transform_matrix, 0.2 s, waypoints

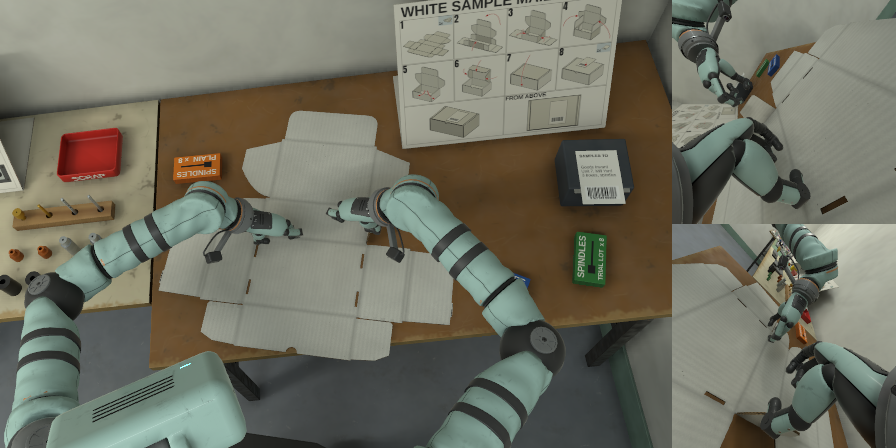R 589 -95 85, 11 6 -99, 21 97 9, 25, tips 13 14 90, 13 65 91, 5 37 62. L 570 54 30, 13 -1 -99, -19 98 -4, 22, tips 18 -16 91, 13 -63 92, 5 -36 62. Base. Camera 80 -235 1189, 41 14 -90, 14 -99 -9
right matrix: -0.970 0.214 0.114 0.589 0.223 0.973 0.065 -0.095 -0.097 0.088 -0.991 0.085; gripper: 0.025; thumb: 0.013 0.014 0.090; index: 0.013 0.065 0.091; middle: 0.005 0.037 0.062
left matrix: -0.974 -0.187 0.130 0.570 -0.190 0.982 -0.012 0.054 -0.125 -0.037 -0.991 0.030; gripper: 0.022; thumb: 0.018 -0.016 0.091; index: 0.013 -0.063 0.092; middle: 0.005 -0.036 0.062
base: 0.000 0.000 0.000

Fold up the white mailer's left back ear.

right matrix: -0.973 0.192 0.125 0.574 0.197 0.980 0.030 -0.067 -0.117 0.054 -0.992 0.075; thumb: 0.014 0.014 0.090
left matrix: -0.963 -0.248 0.105 0.584 -0.253 0.967 -0.040 0.096 -0.092 -0.065 -0.994 0.040; gripper: 0.025; thumb: 0.014 -0.014 0.091; index: 0.013 -0.065 0.092
